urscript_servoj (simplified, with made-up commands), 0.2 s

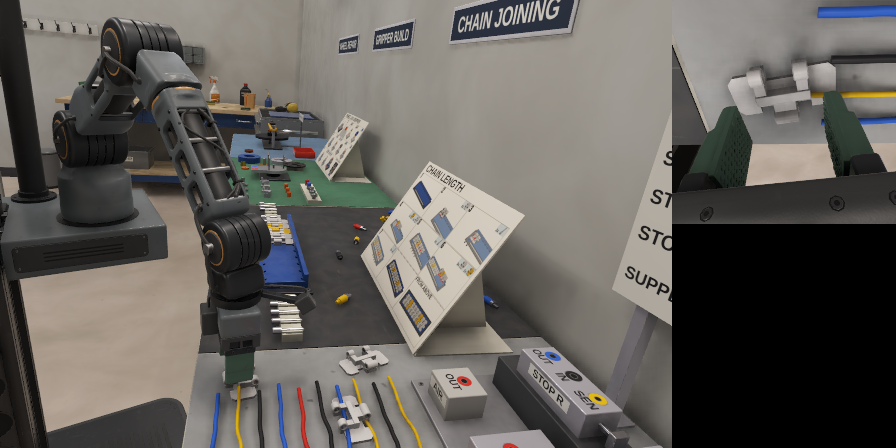R joints 75 51 87 0 42 -64, 192 -500 42, 0 0 -100, -18 -98 0, 56. Torso joints 581. Base. Camera 7 -1018 456, 52 79 -33, 85 -52 8
servoj([1.3120, 0.8839, 1.5236, -0.0016, 0.7347, -1.1249])
rq_move(104)
set_torso([0.581])
set_base([0.000, 0.000, 0.0000])

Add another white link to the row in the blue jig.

servoj([1.2969, 0.9352, 1.4906, -0.0003, 0.7151, -1.1114])
set_base([0.000, 0.000, -0.0003])
